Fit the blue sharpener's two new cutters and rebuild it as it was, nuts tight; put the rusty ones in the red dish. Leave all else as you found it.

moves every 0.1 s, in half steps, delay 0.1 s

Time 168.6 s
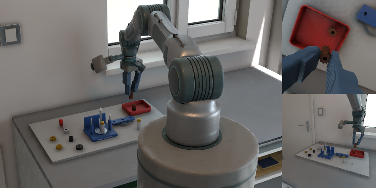C526 R485730715500600499420499440015e509620634

hold
hold
hold
hold
R499496494
R497496493
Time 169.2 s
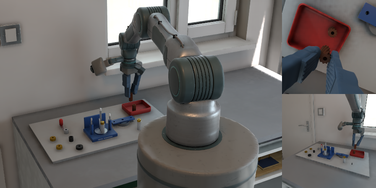C526 R485732715500600499420499440015e509621634

hold
hold
R501496496
hold
R501506496
R501524496
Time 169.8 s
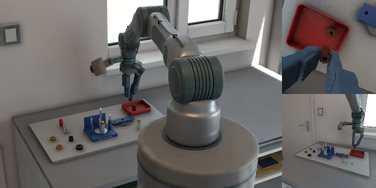C526 R485732714500600499420499440015e509620634

R500540498
R500546498
R501538496
R501522496
R499506496
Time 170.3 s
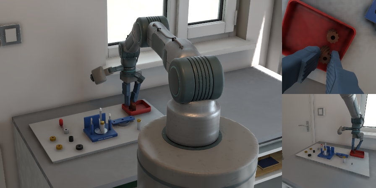C526 R485742714500600499420499440015e509630634

hold
hold
hold
R501498496500500500510
hold
hold
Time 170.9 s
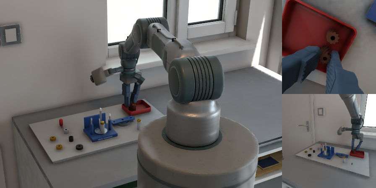C526 R485743714500600499420499440015e509631634

hold
hold
R499494496
R497492493
R497484493
R499476496
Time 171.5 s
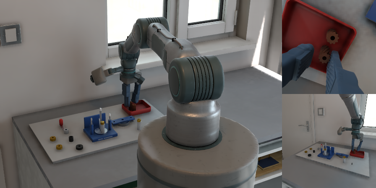C526 R485743714500600499420499440025e509630634

R498462498
R501454496
R502462488
R504476478
R510490449
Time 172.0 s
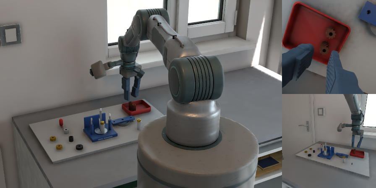C526 R485735714500600499420499440025e509622634

R519494414
R526496389
R528496379
R526498377
R525498383
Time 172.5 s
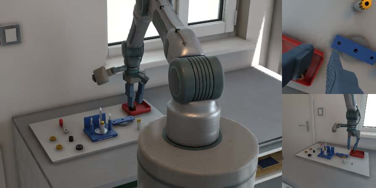C526 R490734692499600500420500440025e509599629

R521498404
R515498432
R507498465
R503498486
hold
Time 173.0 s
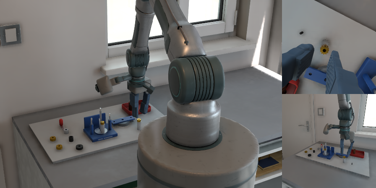C526 R494734671500600500420500440025e510587624

hold
hold
hold
R500498500
hold
hold
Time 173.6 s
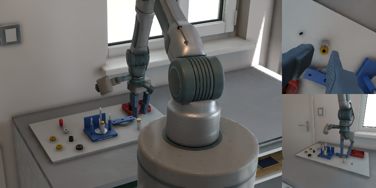C526 R494734671500600499420499440025e510587624

hold
R500518498
R500538498
R500550498
R500544498
R500530498
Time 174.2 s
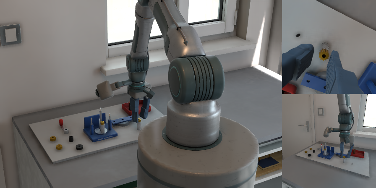C526 R495741671500600499420499440025e509592626

R502512500
hold
R502498498
R501498496500500500483
hold
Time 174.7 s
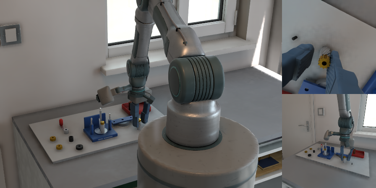C526 R495745672500600499420499440025e509596628

hold
hold
hold
hold
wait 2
R500484498
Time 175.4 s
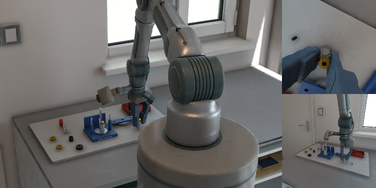C526 R495745672500600499420499440015e509596628

R500470498
R500450498
R496438497
R481432494
R462432488
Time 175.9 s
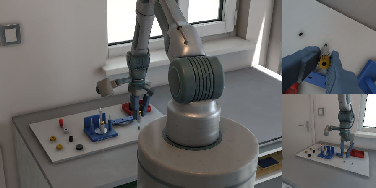C526 R494734671499600499420499440015e510589625

R434432483
R415432477
R403432475
R401436477
R403452477
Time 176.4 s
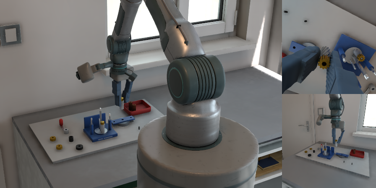C526 R474717667500600499420500440015e501577615

R409472478
R426488482
R448494486
R475496491
R494498497
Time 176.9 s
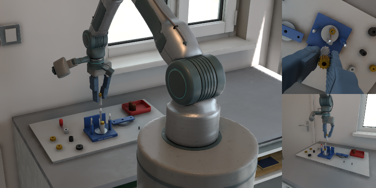C526 R454712662500600499420500440015e491576608

hold
hold
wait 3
R504496499
hold
hold
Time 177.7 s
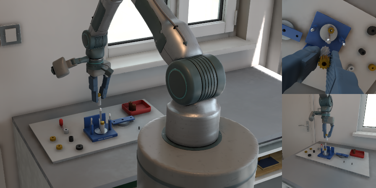C526 R455712662500600499420499440015e491577608

hold
R500514498
R500532498
R502550498
R502554500502500500500
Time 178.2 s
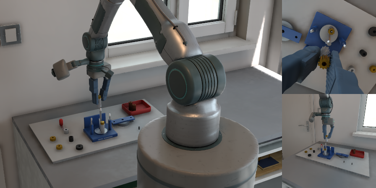C526 R455716662500600499420499440015e490579610

R502550498
R500540498
R500526498
R502516498
R502506498
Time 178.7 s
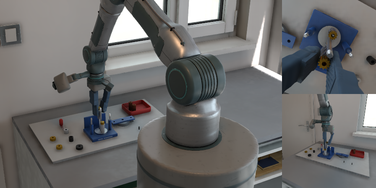C526 R455728663500600499420500440015e487587613

hold
hold
hold
R502512498
R502526498
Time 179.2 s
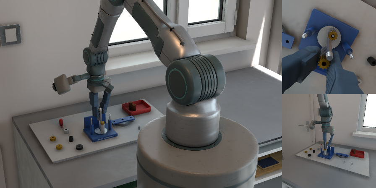C526 R455729663500600500420499440015e487588614

R502534498
R502532498
R502524498
R502512498
R502506498
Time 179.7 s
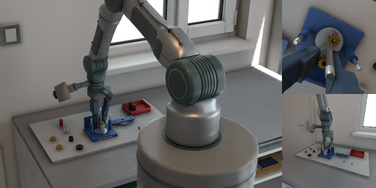C526 R455738663500600499420499440015e486594616

R502504498
R502504498
R502506498
R502506498
R502504498
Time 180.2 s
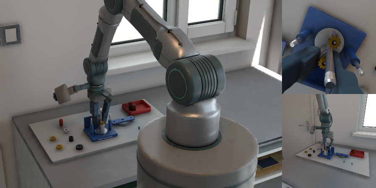C526 R455740662500600500420500440015e485596616

hold
R502500498
hold
hold
R502500498500500500510
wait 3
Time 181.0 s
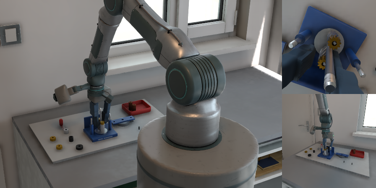C526 R455740662500600499420500440025e485596617

R502486498
R500466498
R498434498
R499406496
R501400496
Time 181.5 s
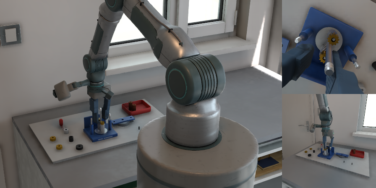C526 R454734662500600500420500440025e486591615

R502414498
R502442498
R500474498
R506494503498510500540
R511498514500528502500
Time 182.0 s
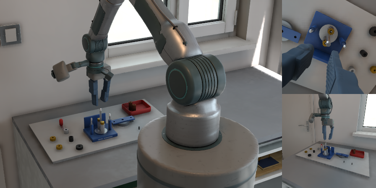C526 R454716662500600500420500440025e490579609

R523496529499550504500
R535496541499574504500
R541498551499588506500
R542500555498594508500
R542516557501594506500
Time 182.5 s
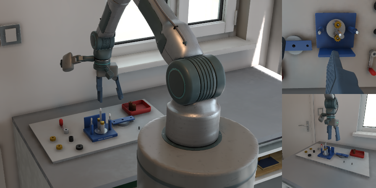C526 R461716671497600499401496489065e495581614

R542544555503594505500
R543576553505594505500
R542596555507594505500
R537594548506582503500
R528574536506562503500
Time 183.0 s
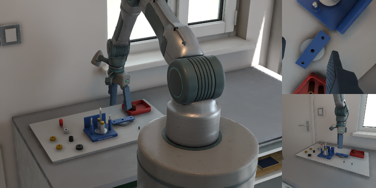C526 R472730686493600505428491569065e501593624

R516544521506538501500
R507516505
R500500500502502498500
hold
hold
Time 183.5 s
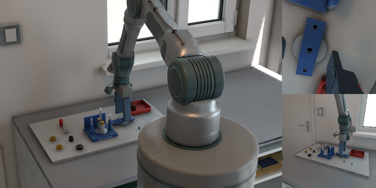C526 R476741692494599510453489588065e502603628

R500524498
R501546496
R501540494
R501514494
hold
